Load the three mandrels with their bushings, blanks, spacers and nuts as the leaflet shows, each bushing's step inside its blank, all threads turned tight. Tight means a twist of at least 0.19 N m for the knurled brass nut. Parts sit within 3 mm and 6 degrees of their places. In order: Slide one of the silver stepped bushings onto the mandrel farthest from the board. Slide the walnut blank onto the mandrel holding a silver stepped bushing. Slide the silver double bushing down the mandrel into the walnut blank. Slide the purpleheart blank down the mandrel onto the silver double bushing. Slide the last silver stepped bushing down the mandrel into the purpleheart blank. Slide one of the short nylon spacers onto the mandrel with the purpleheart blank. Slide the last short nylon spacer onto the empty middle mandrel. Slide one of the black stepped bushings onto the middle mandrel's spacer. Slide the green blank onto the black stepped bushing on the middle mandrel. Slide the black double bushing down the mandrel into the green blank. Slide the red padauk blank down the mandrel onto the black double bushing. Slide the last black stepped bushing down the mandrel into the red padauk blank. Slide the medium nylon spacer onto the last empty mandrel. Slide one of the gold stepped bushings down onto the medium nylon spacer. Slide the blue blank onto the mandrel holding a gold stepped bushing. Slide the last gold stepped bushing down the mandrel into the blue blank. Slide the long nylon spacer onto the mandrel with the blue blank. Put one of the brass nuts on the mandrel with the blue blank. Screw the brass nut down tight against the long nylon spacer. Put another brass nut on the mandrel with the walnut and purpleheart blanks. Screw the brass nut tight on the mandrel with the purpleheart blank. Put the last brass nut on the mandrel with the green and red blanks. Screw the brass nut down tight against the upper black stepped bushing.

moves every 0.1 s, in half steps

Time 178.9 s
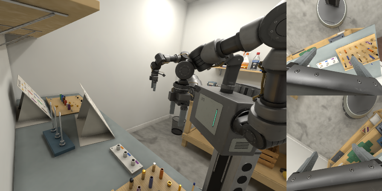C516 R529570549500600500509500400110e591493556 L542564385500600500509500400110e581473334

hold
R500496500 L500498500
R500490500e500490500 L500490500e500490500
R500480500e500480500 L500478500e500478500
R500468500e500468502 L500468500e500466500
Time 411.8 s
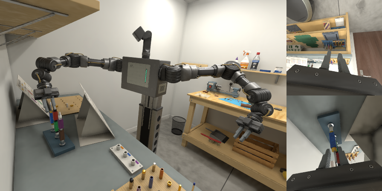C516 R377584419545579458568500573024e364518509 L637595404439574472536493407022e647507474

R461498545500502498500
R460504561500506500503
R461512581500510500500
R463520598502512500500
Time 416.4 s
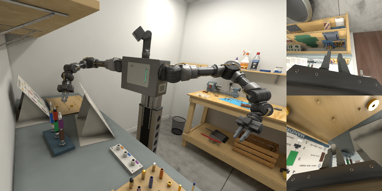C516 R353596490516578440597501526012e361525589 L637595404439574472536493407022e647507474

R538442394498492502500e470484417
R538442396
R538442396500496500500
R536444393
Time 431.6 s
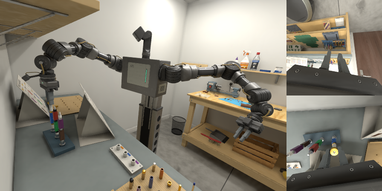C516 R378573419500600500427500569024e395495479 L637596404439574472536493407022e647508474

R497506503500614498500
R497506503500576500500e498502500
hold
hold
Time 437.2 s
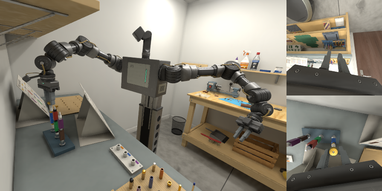C516 R378574419500600500406500535032e396492479 L637595404439574472535493407022e647508474

R500500500500386500500e498502502
R498500500500386500500e500500500
R498500500500386500500e500502500
R500500500500386500500
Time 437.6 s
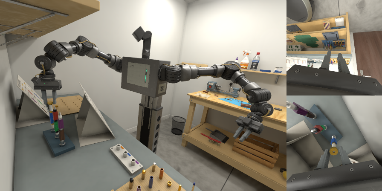C516 R378574419500600500408500460032e396492479 L637595404439574472535493407022e647508474

R500500500500384498500e500500500
R500498502500386500500e498500500
R500500500500386500500
R500500500500400500484
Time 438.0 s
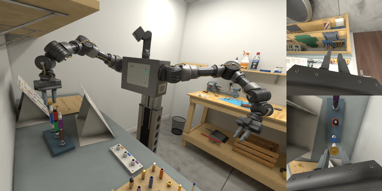C516 R378574419500600500462500407032e396491480 L637595404439574472536493407022e647508474

R500500500500472500500
R502500500500552500500
R500502500500602500500
R500502502500614498500
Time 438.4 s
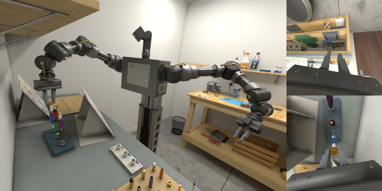C516 R378574419500600500435500424024e396492479 L637595404439574472536493407022e647508474

R500502502500616500500
R500502502500616500500
R500502502500616500500e496508501
R498502502500616500500e500498502
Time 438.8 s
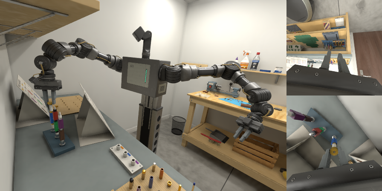C516 R378574419500600500402500482024e395496479 L637595404439574472536493407022e647508474

R498502502500614500500e500498502
R498502502500614500500e500502500
R498502502500614500500e500500500
R498502502500614500500e500500500
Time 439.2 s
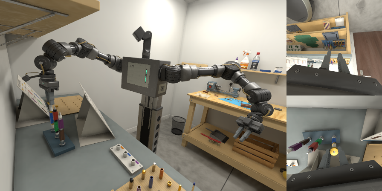C516 R378574419500600500423500563024e396495479 L637595404439574472536493407022e647508474

R498502502500614500500e498500502
R498502502500608500500e497500503
R498502502500572500500
R497502503500532500500
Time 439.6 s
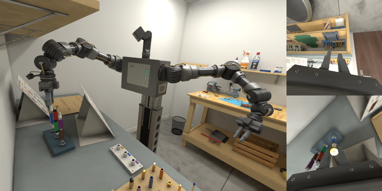C516 R378574419500600500472500596024e396495478 L637596404439574472536493407022e647508474

hold
hold
hold
R498500502
hold
hold
hold
R500500502
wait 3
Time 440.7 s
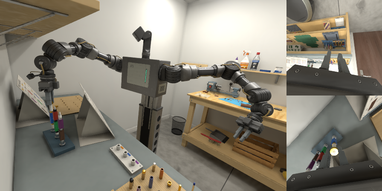C516 R378574419500600500473500596024e396495478 L637595404439574472535493407022e647508474

R498500502500458500510
R498502502500414500508
R496502501500388500500
R498500502500384500500e503484505
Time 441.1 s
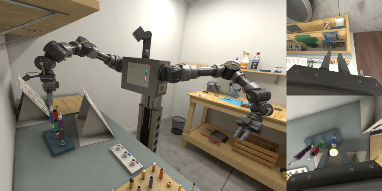C516 R378574419500600500427500568032e396493479 L637595404439574472535493407022e647508474

R500498502500386500500e499492504
R500500500500386500500e500496502
R500498500500386500500e500498500
R500500500500384500500e500502498
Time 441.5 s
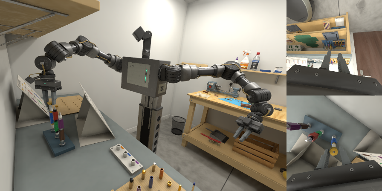C516 R378574419500600500400500507032e396492479 L637595404439574472536493407022e647508474

R500500500500386500500
R498500500500386500500e500500500
R500498500500386500500e498502500
R500500500500386498500
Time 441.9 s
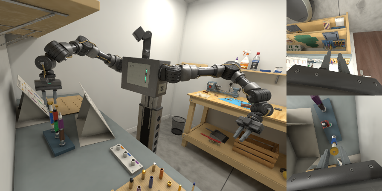C516 R378574419500600500430500428032e396492479 L637595404439574472536493407022e647508474

R500500500500386498500e504492501
R500500502500400500485
R500500500500472500500
R500500502500552500500
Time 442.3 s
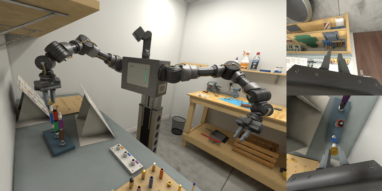C516 R378574419500600500466500406024e397490480 L637595404439574472536493407022e647508474

R500500502500602500500
R500500502500614500500
R500502502500616500493
R500502502500614500500e497516495
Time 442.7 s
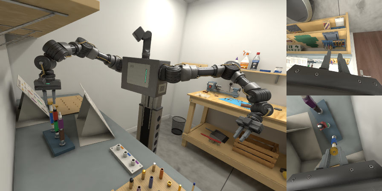C516 R378574419500600500411500455023e396494479 L637595404439574472536493407022e647508474

R500502500500614500500e498506500
R500502500500614500500e500502500
R498502500500614500500e500502500
R498502500500614500500e500500502
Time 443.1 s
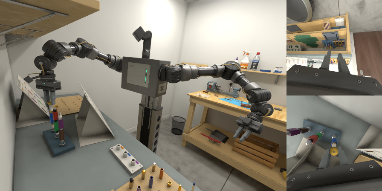C516 R378574419500600500404500529023e396495478 L637595404439574472536493407022e647508474

R498502502500614500500
R498502502500614500500e498502502
R498502502500614500500e498500502
R496502501500608500500e499494504
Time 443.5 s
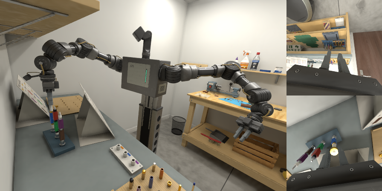C516 R379574419500600500451500587023e396495478 L637595404439574472536493407022e647508474

R496502501500574500500
hold
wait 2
R498500502500500500500
hold
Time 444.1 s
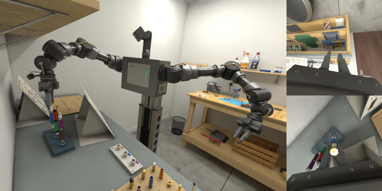C516 R379574419500600500473500596023e396495478 L637595404439574472536493407022e647508474

hold
hold
R500500502500500500500
hold
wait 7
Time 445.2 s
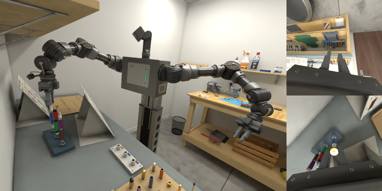C516 R379574419500600500474500596023e396495479 L637595404439574472536493407022e647508474

R498500502500456500510
R496500501500412500508
R496500501500386500500
R498500502500384500500e503484505
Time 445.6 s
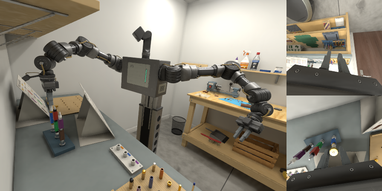C516 R378574419500600500426500568031e396493479 L637595404439574472535493407022e647508474

R500500500500386500500e499496504
R500500500500386500500e500500500
R500498500500386500500e497502503
R500500500500386500500e500500500
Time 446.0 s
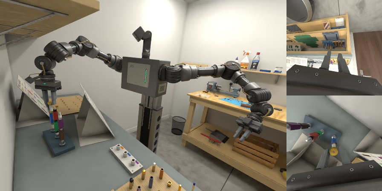C516 R378574419500600500400500507031e396492479 L637595404439574472535493407022e647508474

R500500500500386500500e497500503
R500500500500386500500e500500500
R500498500500386500500e500498502
R500500500500386500500e500498500
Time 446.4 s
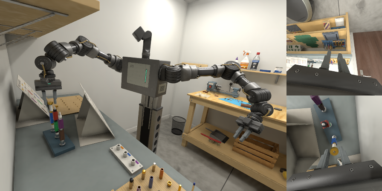C516 R378574419500600500430500428031e396492479 L637595404439574472535493407022e647508474

R498500502500386500500e500498500
R498500502500400500485
R500500502500472500500
R502498500500550500500
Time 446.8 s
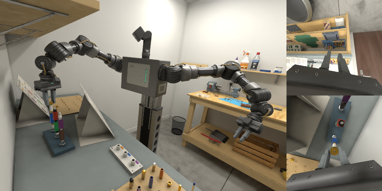C516 R378574419500600500467500406024e396491480 L637595404439574472536493407022e647508474

R500500500500602498500
R502500502500616498500
R500500502500618500500
R500500500500616500500e498510498
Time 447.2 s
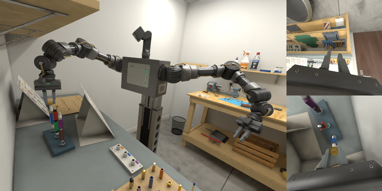C516 R378574419500600500411500455023e396495479 L637595404439574472536493407022e647508474

R500500500500614500500e500500500
R500500500500614500500e500496502
R498500500500614500500e500500502
R498500500500616500500e500500502
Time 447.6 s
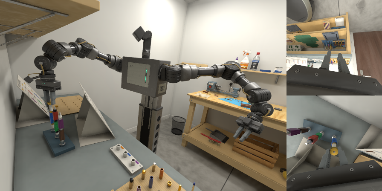C516 R378574419500600500404500529023e396495479 L637595404439574472535493407022e647507474

R498500500500616500500e500500502
R498500502500614500500e498500502
R498500502500614500500e500498500
R496500501500608500500
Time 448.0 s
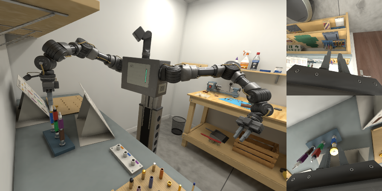C516 R379574419500600500452500588023e396495479 L637595404439574472536493407022e647507474

R496500501500572500500e500500500
hold
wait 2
R498500502500500500500
hold
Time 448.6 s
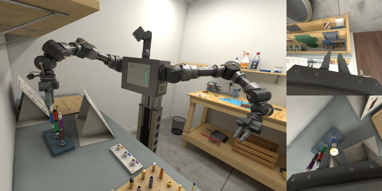C516 R379574419501600500473500596023e396495479 L637596404439574472536493407022e647508474

hold
hold
R496500501500456502510
R495500503500414502508
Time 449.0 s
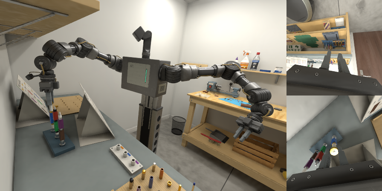C516 R379574419500600500457500590023e396495479 L637595404439574472535493407022e647507474

R495500503500388502500
R496500501500384500500e503486503
R498500500500384500500e502494500
R500500500500386500500e500500500
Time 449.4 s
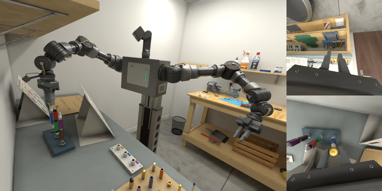C516 R378574419500600500410500544031e396492479 L637595404439574472535493407022e647507474

R500500500500386500500e500500500
R500498500500386500500e500500500
R500500500500386500500e500500500
R500500502500386500500e500500500
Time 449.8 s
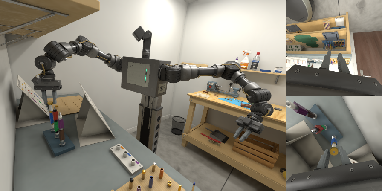C516 R378574419500600500408500460031e396492479 L637595404439574472535493407022e647507474

R500500502500386500500e500500500
R500498500500386500500e500500500
R500498500500386500500
R498500500500400500485
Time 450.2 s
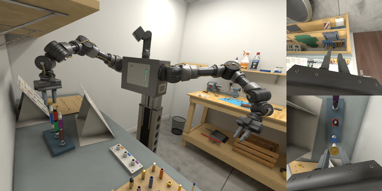C516 R378574419500600500453500412031e396491480 L637595404439574472536493407022e647507474

R500500500500470500500
R500500500500552500500
R502500502500602500500
R502500502500614500500
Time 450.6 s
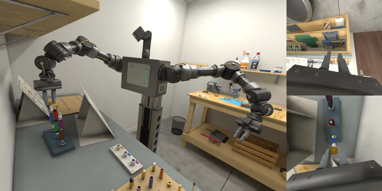C516 R378574419500600500435500424024e396492479 L637595404439574472536493407022e647507474

R502500500500614500500
R500500500500616500500e496516499
R500500500498614500500e496508499
R500500500498614500500e496502501
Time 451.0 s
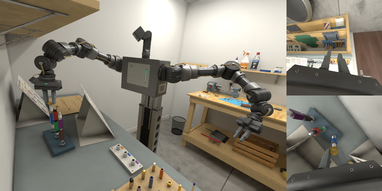C516 R378574419500600500400500492024e396495479 L637595404439574472536493407022e647507474

R498500500498614500500e498500500
R498500500500614500500e500500500
R498500500500614500500e500500500
R496500499500614500500e500500502
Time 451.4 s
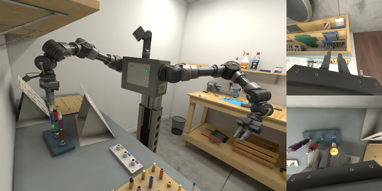C516 R379574419500600500417500556024e395495478 L637595404439574472536493407022e647507474

R496500499500614500500e502496502
R496500501500608500500
R496500501500572500500
R494500501500532500500
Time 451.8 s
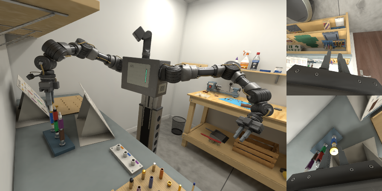C516 R379574419501600500472500596024e395496478 L637595404439574472536493407022e647508474

hold
hold
hold
R498500500500500500500
hold
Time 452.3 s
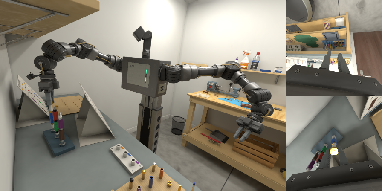C516 R379574419501600501473500596024e396496478 L637595404439574472536493407022e647507474

hold
hold
R500500500500500500500
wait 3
R496500501500454502510
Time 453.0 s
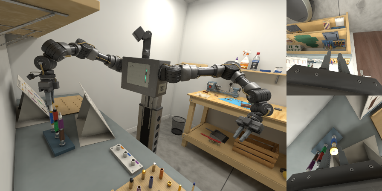C516 R379574419501600500474500597024e396496478 L637595404439574472535493407022e647508474

R494500501500412502508
R494500501500388500500
R498500502500386500500
R500500502500386500500e500482508
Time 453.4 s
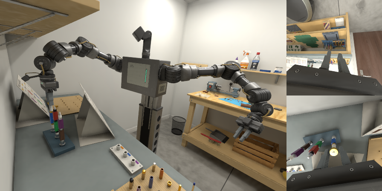C516 R378574419500600501420500561032e397493479 L637595404439574472536493407022e647508474

R500500502500384500500e497496505
R500500500500386500500
R500500500500386500500e498502502
R500500500500386500500e498504500
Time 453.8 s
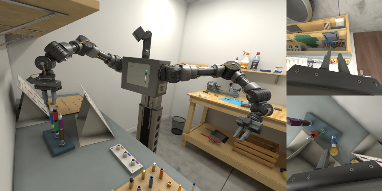C516 R378574419500600500401500488032e397491479 L637595404439574472536493407022e647508474

R500500500500386498500e498506500
R498500500500386500500e500500500
R500500500500386500500e498502502
R500500500500386500500
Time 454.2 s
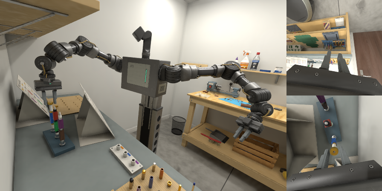C516 R378574419500600500430500428032e396492479 L637595404439574472536493407022e647508474

R500500500500400500484
R500500502500470500500
R500498502500552500500
R500500502500602500500
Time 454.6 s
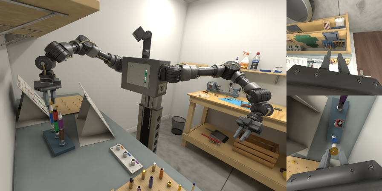C516 R378574419500600500459500409024e396491480 L637595404439574472536493407022e647508474

R500500502500616498500
R500500502500616498500
R500500502500614500500e499516494
R500500502500612500504e498504500
